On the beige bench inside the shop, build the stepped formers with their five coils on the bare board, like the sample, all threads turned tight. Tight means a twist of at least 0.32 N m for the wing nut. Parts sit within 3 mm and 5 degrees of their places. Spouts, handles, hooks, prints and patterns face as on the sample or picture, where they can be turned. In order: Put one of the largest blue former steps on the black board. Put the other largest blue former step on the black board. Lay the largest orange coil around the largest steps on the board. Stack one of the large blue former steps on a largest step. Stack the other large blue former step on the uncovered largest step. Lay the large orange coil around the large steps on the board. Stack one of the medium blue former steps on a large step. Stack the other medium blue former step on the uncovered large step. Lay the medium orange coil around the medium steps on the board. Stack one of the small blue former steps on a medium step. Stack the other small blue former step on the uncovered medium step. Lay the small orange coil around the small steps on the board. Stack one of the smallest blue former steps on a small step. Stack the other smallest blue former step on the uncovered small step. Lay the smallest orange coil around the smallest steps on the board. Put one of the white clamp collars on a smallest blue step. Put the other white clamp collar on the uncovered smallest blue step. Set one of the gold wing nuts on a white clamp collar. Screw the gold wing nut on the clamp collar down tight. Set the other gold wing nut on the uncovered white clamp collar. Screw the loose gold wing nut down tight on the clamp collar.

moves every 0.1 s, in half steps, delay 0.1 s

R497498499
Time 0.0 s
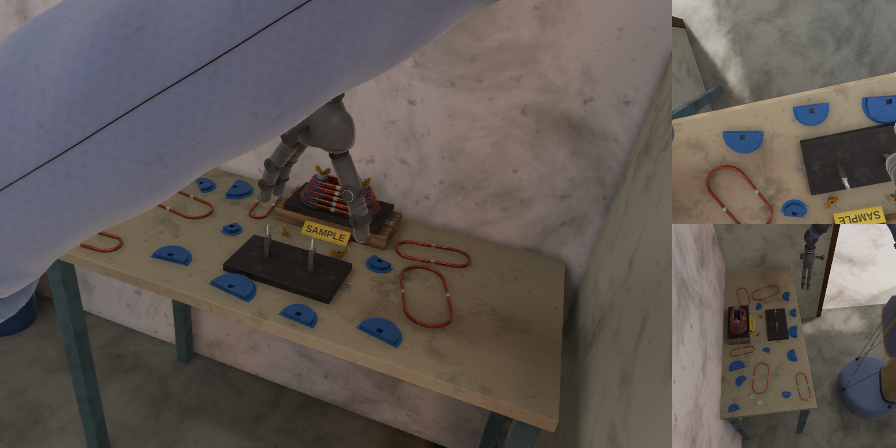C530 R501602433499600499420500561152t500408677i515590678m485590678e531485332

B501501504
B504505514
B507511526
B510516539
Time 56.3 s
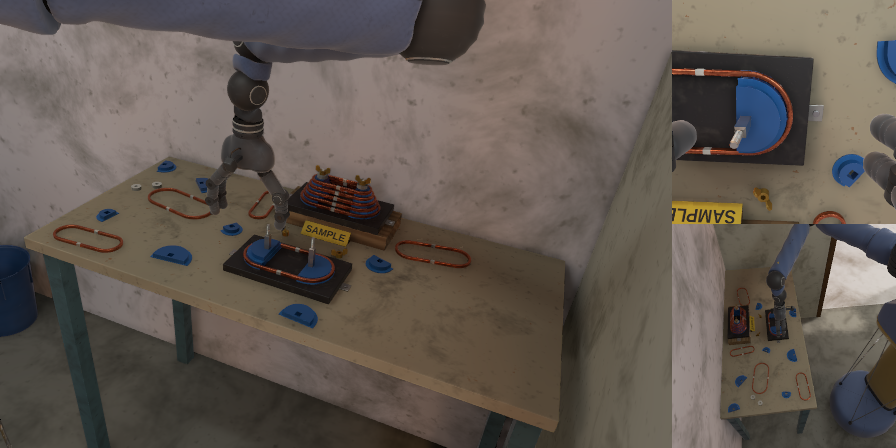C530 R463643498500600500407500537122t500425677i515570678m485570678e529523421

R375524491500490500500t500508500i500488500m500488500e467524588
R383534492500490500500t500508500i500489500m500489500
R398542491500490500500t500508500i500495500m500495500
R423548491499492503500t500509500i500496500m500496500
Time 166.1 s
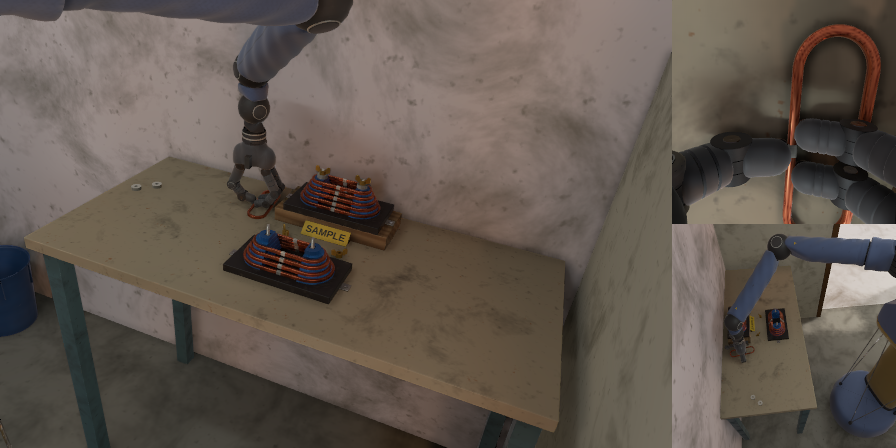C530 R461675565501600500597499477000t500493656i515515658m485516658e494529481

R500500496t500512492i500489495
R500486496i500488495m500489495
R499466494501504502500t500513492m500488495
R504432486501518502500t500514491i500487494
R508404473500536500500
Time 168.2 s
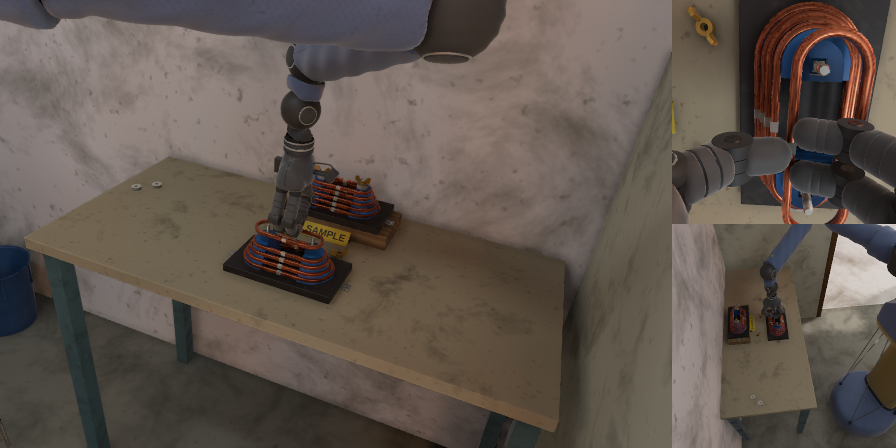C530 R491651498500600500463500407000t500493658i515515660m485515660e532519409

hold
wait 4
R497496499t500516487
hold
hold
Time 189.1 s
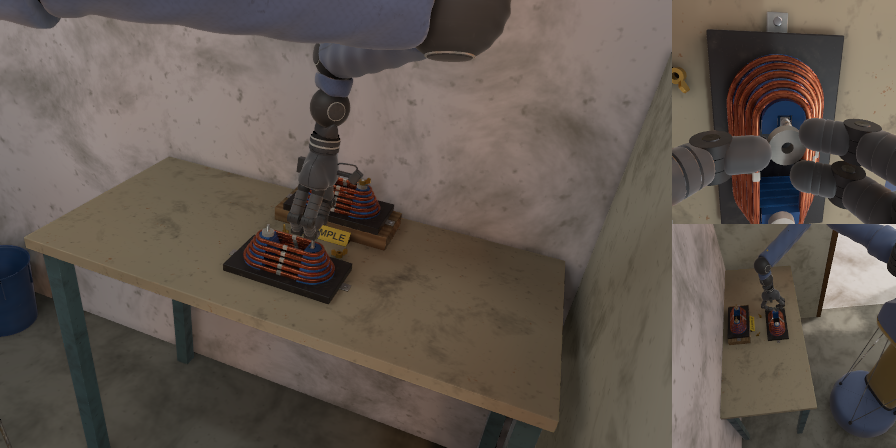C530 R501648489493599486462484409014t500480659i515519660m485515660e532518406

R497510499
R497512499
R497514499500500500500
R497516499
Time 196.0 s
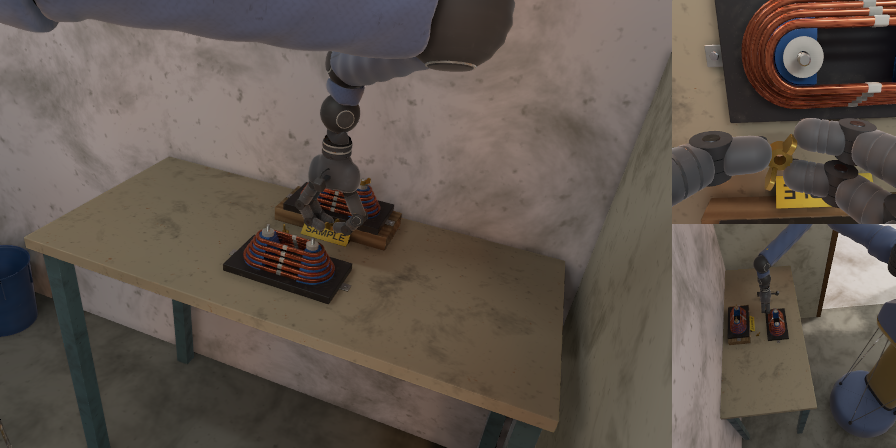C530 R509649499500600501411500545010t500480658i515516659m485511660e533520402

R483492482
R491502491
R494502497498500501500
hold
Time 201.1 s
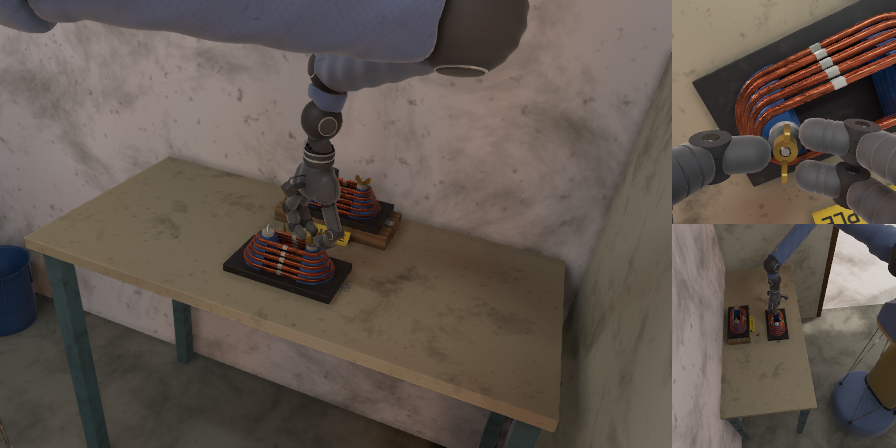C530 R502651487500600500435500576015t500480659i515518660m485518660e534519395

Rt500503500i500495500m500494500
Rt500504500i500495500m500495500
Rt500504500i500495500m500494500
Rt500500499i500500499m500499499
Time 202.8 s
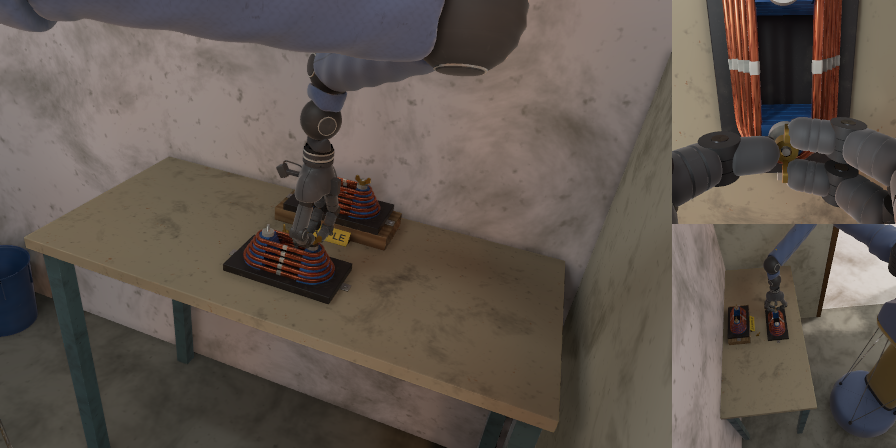C530 R501651488500600500551500586003t500485658i515511660m485511661e534519396

R498498496502530499500
R498498496502510499500
hold
hold
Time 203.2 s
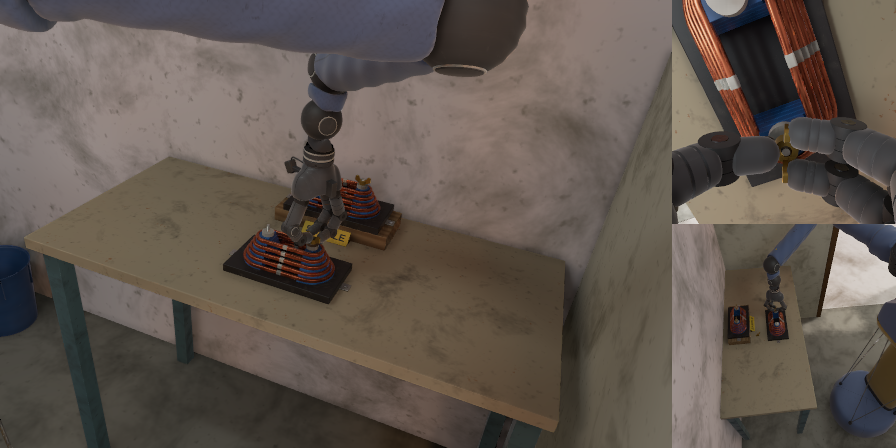C530 R501651488500600500571501570003t500485658i515511660m485511661e534519396

R498496496t500509495i500493496m500491496
R499494498t500501500i500499500m500499500
R502490499t500498500i500501500m500501500
R506484503t500497500i500503500m500503500
R509480509t500496499i500504499m500504499
R510478515t500494499i500509500m500509500
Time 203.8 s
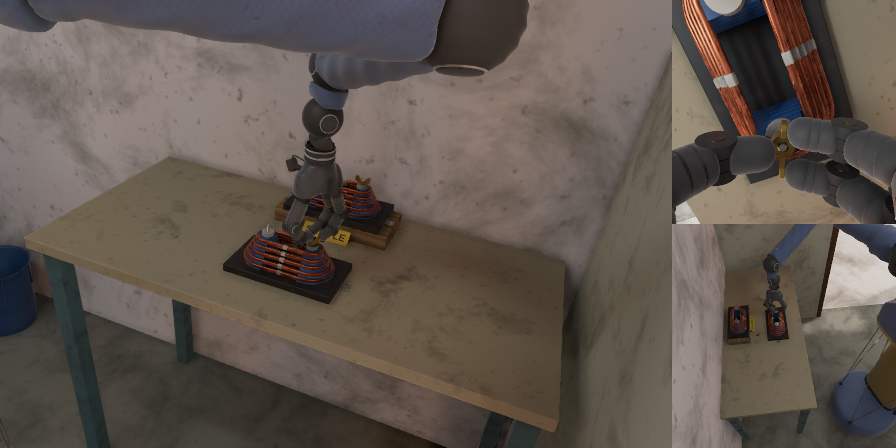C530 R502650488500600500571500570008t500482660i515512660m485512661e534519395

R509482520t500486499i500516500m500516499
R505488522t500482504i500522505m500522504e500496521
R502494526t500482512i500526517m500525517
R500494530t500483517i500517515m500516515
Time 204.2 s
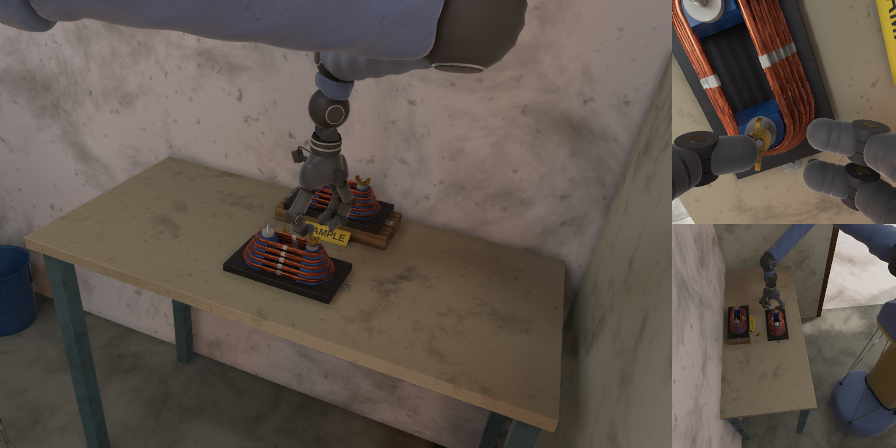C530 R504647492500600500571500570029t500472659i515524660m485524661e534518398

R501498531
R508496536t500494506i500504503m500504503
R521496532502494499500t500497502i500503502m500504502
R532498522502488499500t500503498
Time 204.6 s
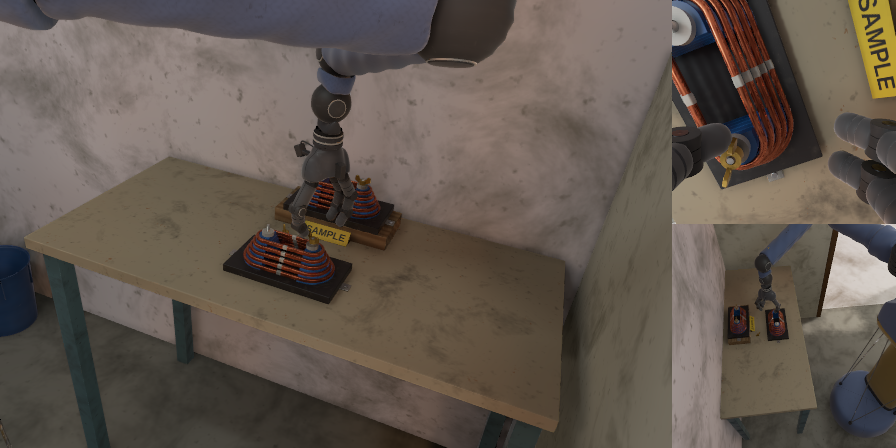C530 R506647500500600500571500570073t500450677i515546677m485545677e533519404

R534498505500484500500
R532496488499484498500t500506498
R524496472501484497500
R512498462502484499500
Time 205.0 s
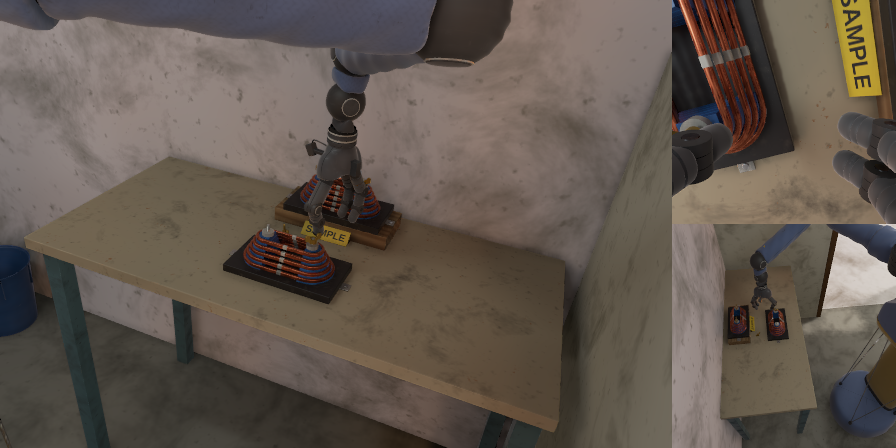C530 R513647502500600499563501577073t500452675i515548678m485548678e533519404

R493498461500484500500t500499501
R476498463500484500500
R463498472500484500500t500496502
R454496486500486500500t500495502
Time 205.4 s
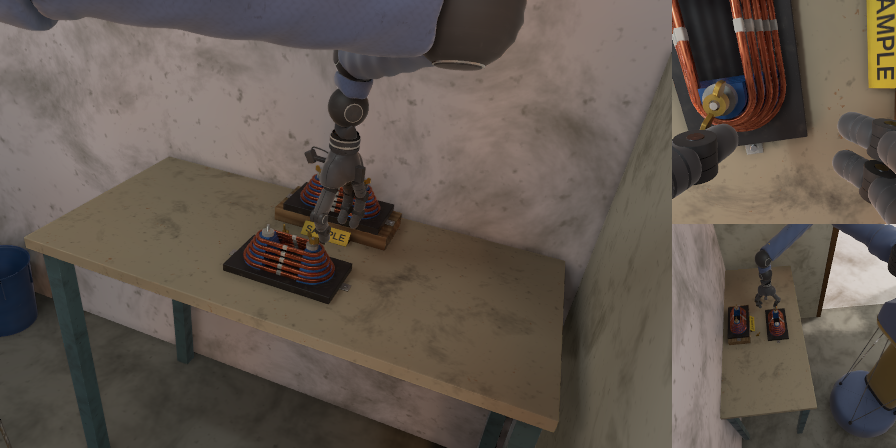C530 R513647496500600500555500584070t500455675i515548678m485548678e534518397

R449496502500486500500
R452498516500484500500t500496501
R462498531500484500500
R476496540500486500500
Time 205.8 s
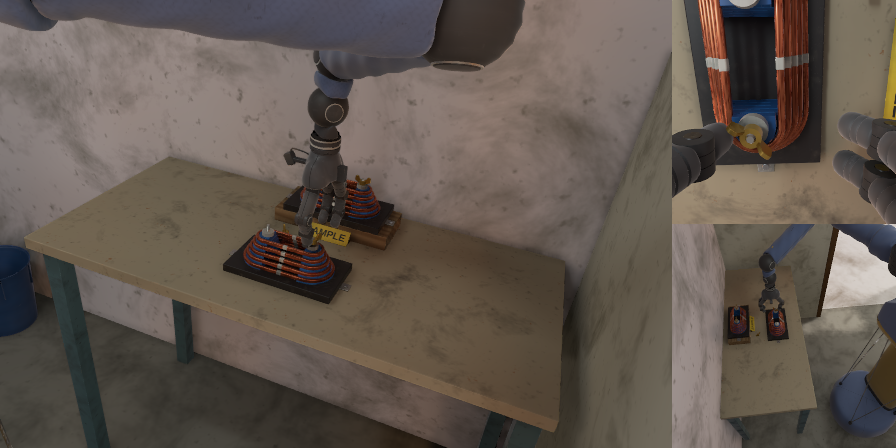C530 R504647494500600500544500590074t500451677i515548678m485548678e533519400

R494496544500486500500e494502544
R508496541500486500500
R522496529500486500500t500502499
R532496513500484500500t500503499
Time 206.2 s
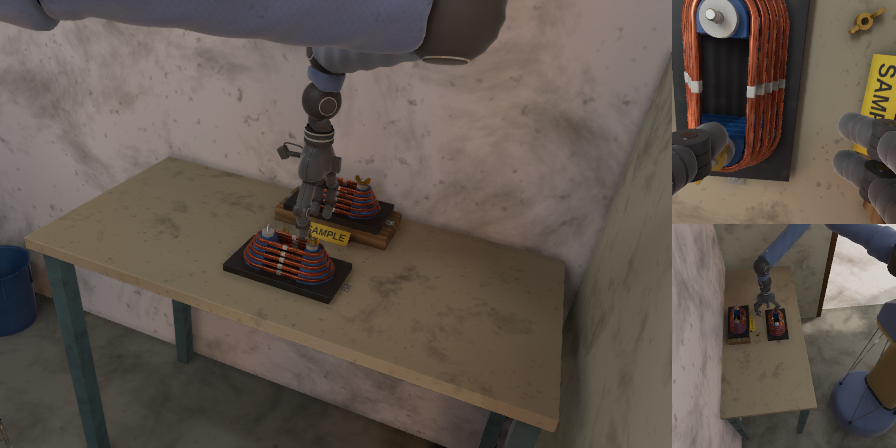C530 R501647504500600500532500595078t500447677i515548678m485548678e532520409

R534496496502484499500t500504499
R529496482502484499500
R519498467502484499500t500502500
R505498459500484500500
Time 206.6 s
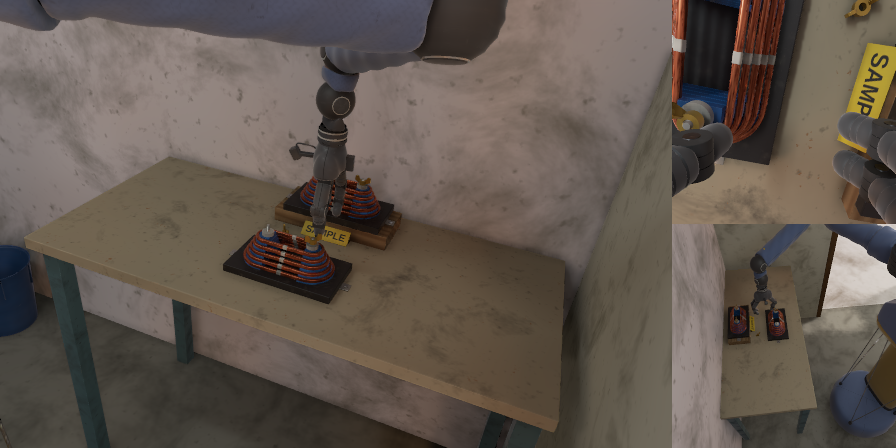C530 R507647505500600500522500597074t500451676i515548678m485548678e532520407

R488498456499486498500t500498500
R472498460499486498500
R458498472500484500500t500496501
R450496486500484500500t500496501
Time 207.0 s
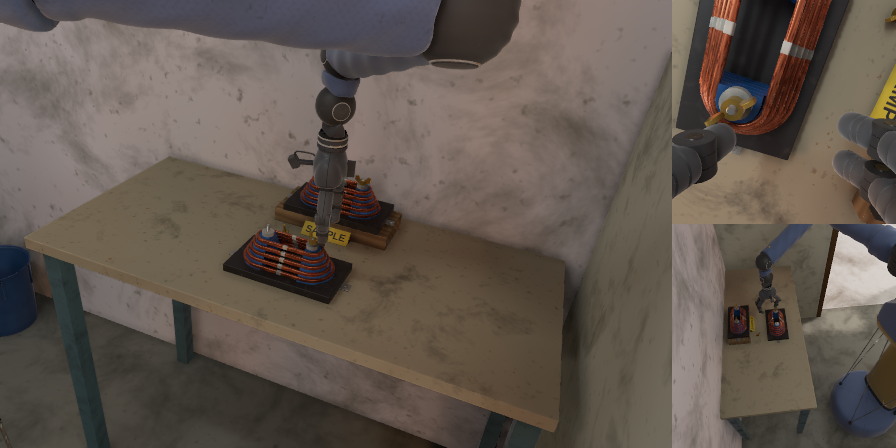C530 R507647496500600500510500600072t500453676i515548678m485548678e533519400

R450496504500486500500
R453498518500486500500t500498500
R465498532500484500500
R479498541500484500500t500501500
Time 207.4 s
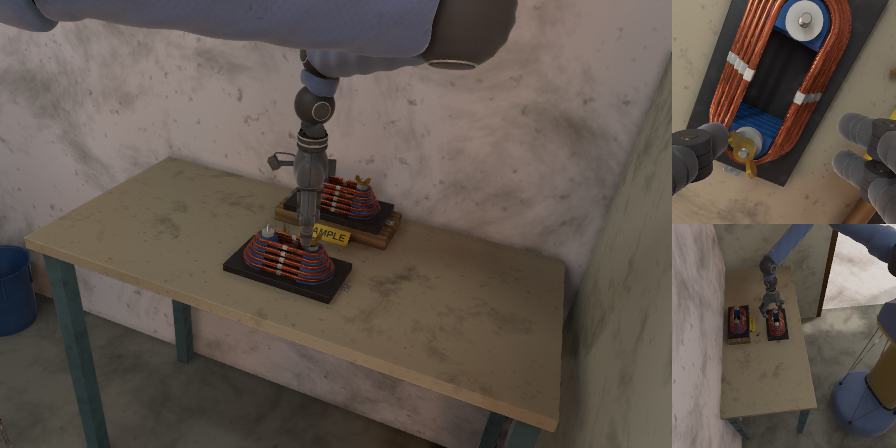C530 R497647496500600500498500600077t500448677i515548678m485548678e533520404

R498496539500486500500
R512496532500486500500t500503500e494500528
R525496521500486500500t500504500e498496513
R532496508500484500500t500505500e501496497
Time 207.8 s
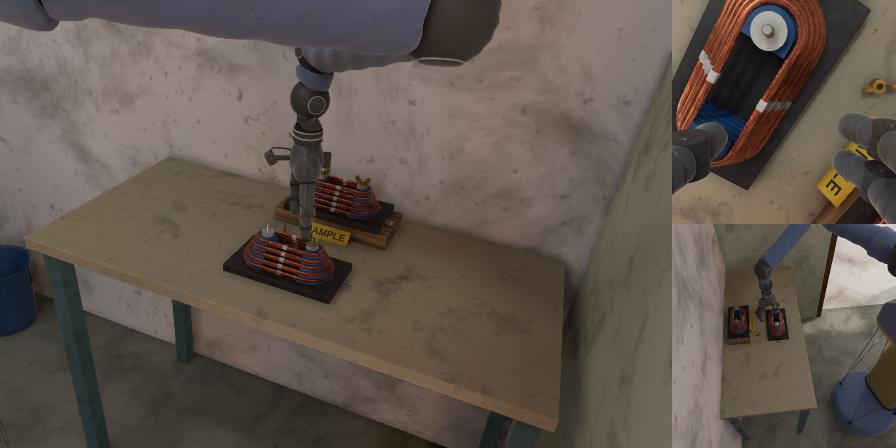C530 R496647504500600500486500599078t500447677i515548678m485548678e531521411

R533496489500484500500
R529496473502484499500
R515498460502484499500
R501498454500484500500t500498500
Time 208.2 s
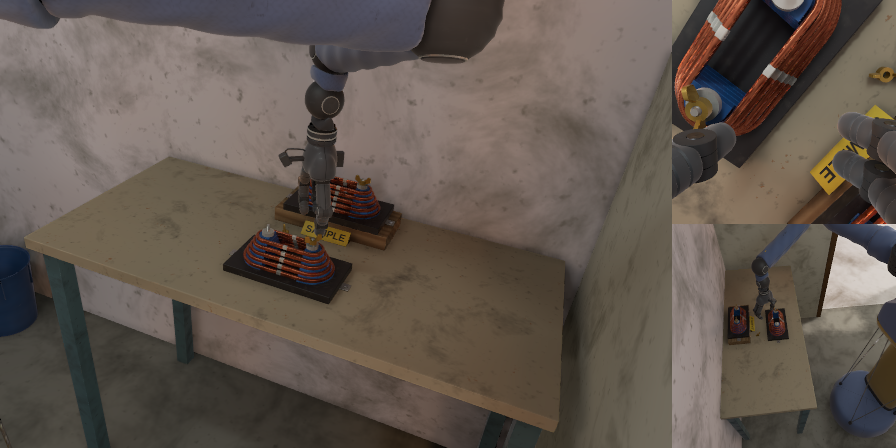C530 R503647504500600500474500597072t500454677i515548678m485548678e532520408

R483498455500484500500t500497500
R468498460500486500500t500496500
R456498473500486500500
R454496486500486500500t500496499
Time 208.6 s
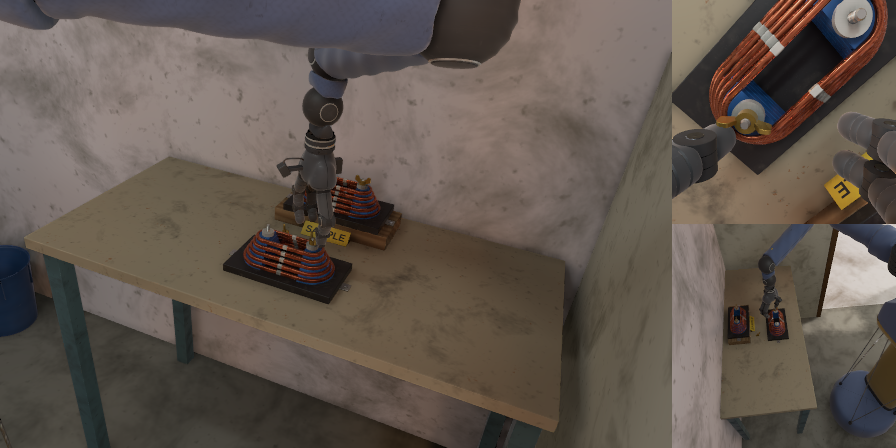C530 R500647495500600500463500593073t500453677i515548678m485548678e533519401

R475496491500484500500
R499498494500486500500
R507498496500492500500t500501500
Rt500502501
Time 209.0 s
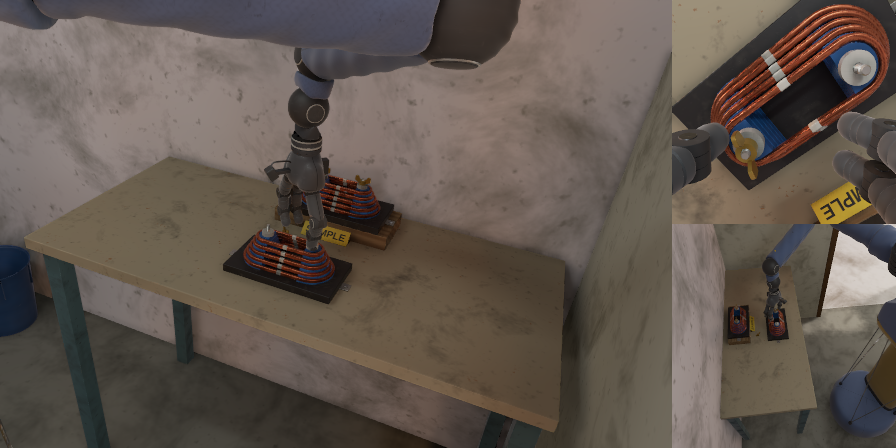C530 R495647492500600500452500588077t500449676i515548678m485548678e533519401

hold
hold
R503496494t500496500i500505500m500504500
R510496488500496500500
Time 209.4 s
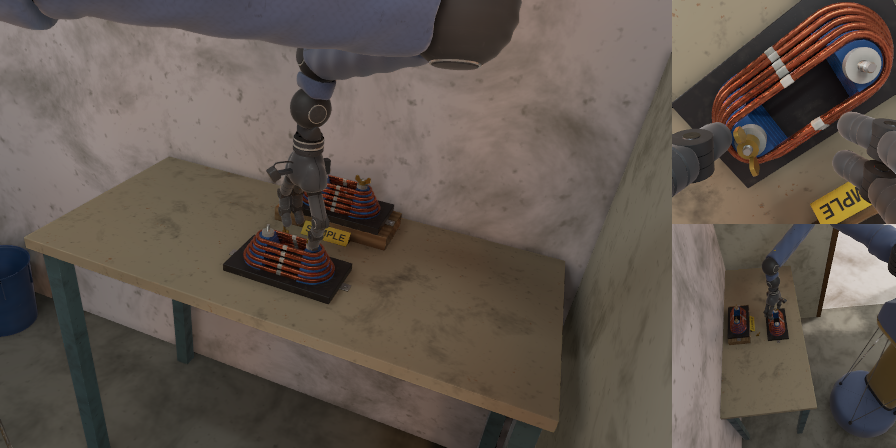C530 R496647492500600500451500587075t500450677i515548678m485548678e533519400

R516496483500478500500i500504500
R518496479500456500500
R516496483499440498500
R510496488499428498500
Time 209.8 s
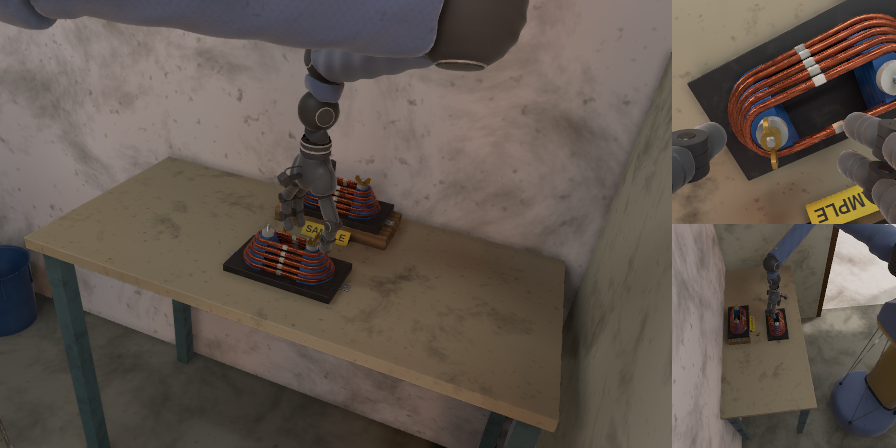C530 R500647489500600500432500574083t500447677i515552678m485552678e534518396

R503498494500416500500
R500498496500410500500
R498496496501408497500
R497496499501406497500
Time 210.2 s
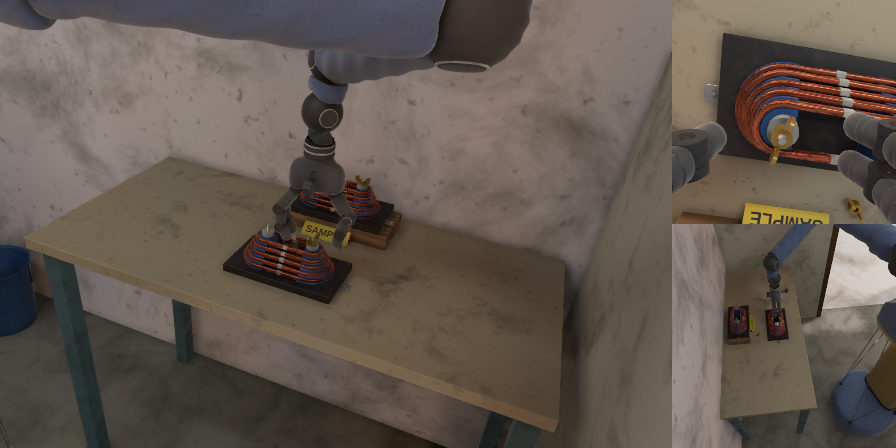C530 R501648488500600500404500527083t500447677i515552678m485552678e534518395

R497496499500406500500
R497496499500406500500
R499498498499412498500
R498498496499422498500
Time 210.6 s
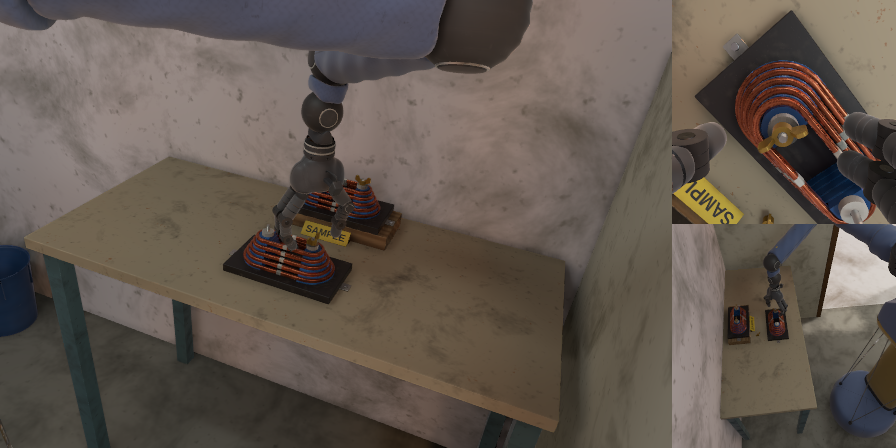C530 R501647488500600500414500449083t500447677i515552678m485552678e534518394

R496496497500432500500e502494504
R497496499502444499500
R497496499502468499500
R498498496500490500500
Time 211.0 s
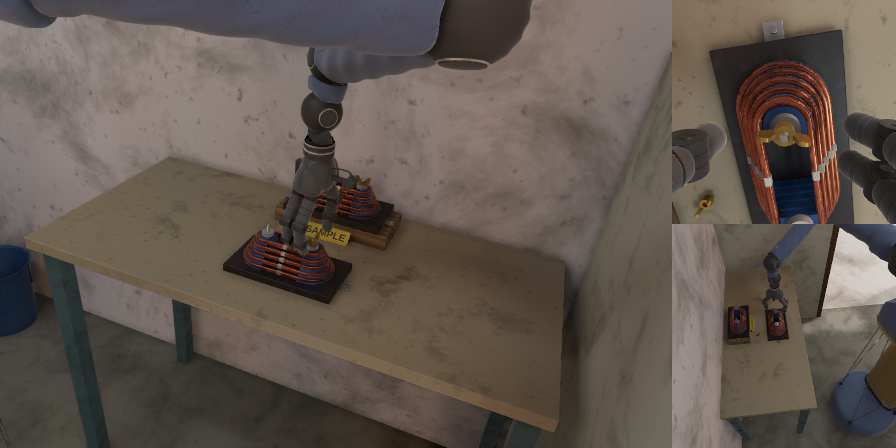C530 R501647488500600500447500415083t500446677i515552678m485552678e534517395

hold
R497496499
hold
hold
R497496499500476500500t500508497i500492498m500492497
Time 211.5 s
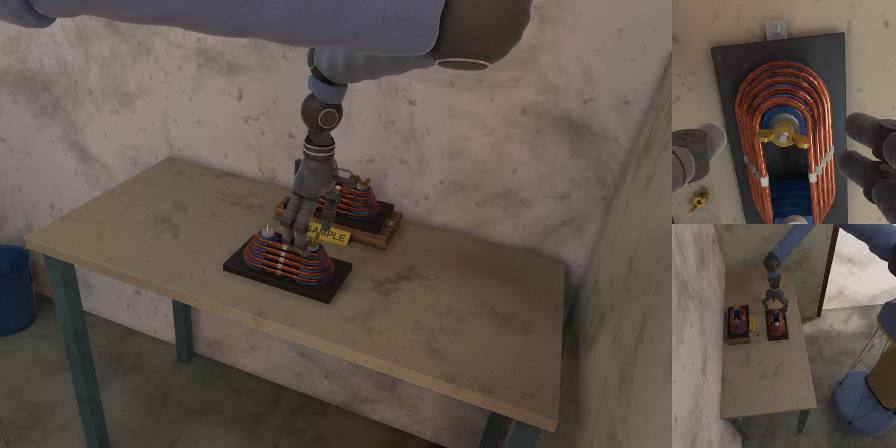C530 R501647488500600500449500414083t500446677i515552678m485552678e534517395

R497496499500450500500t500512490i500488491m500488490
R498498496499432498500t500512488i500488489m500488488
R498500496499420498500t500513486i500488485m500488486
R497504499500412500500t500510491i500489490m500489491
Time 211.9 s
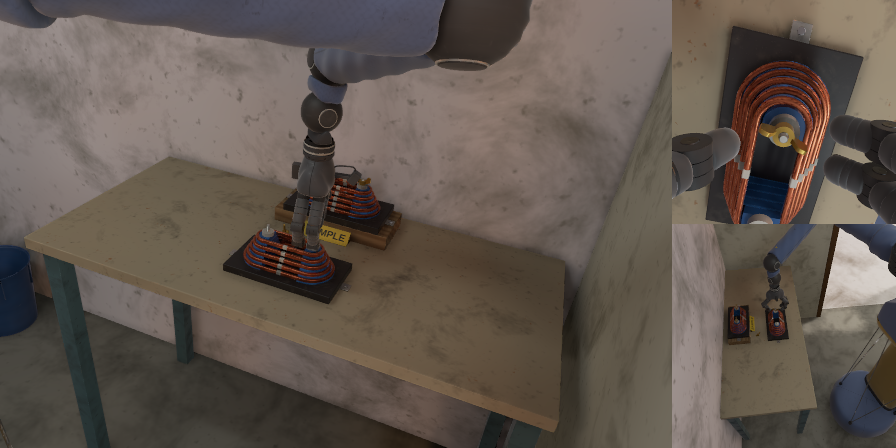C530 R501647488500600500479500402059t500458668i515540670m485540669e534518395

R497506499500410500500i500490494m500490495
R497506499502412499500i500491498m500491498
R497506499502414499500t500502499
R498506496500426500500t500503500i500495500m500495500
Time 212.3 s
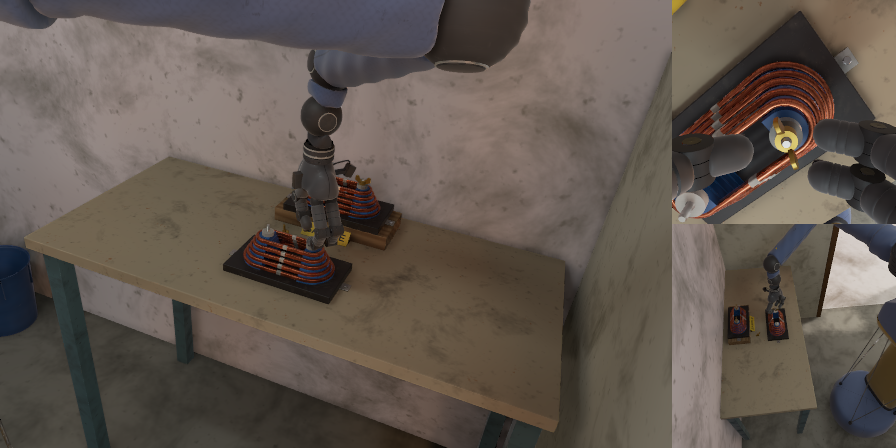C530 R501650488500600500552500415035t500469659i515527660m485526660e534518396

R498506496499440498500t500506500
R498506496500464500500t500503500i500500499m500500499
R497504499500488500500t500506498i500497498m500497498
Rt500501500i500499500m500499500
